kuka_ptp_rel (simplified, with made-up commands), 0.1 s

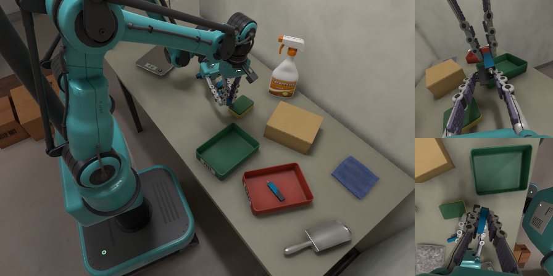R joints -16 19 122 1 95 105, 483 -46 916, -10 0 -99, -99 0 10, 17. L joints 8 48 160 75 98 88, 499 -2 869, -1 -97 -26, -100 1 0, 40. Torso joints 63. Camera 160 -622 1583, 23 54 -81, 92 -40 -1

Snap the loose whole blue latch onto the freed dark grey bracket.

R: PTP_REL {A1 -0.03, A2 0.64, A3 0.45, A4 0.07, A5 0.24, A6 0.03}
R: GRIP(0.0)
L: GRIP(30.4)
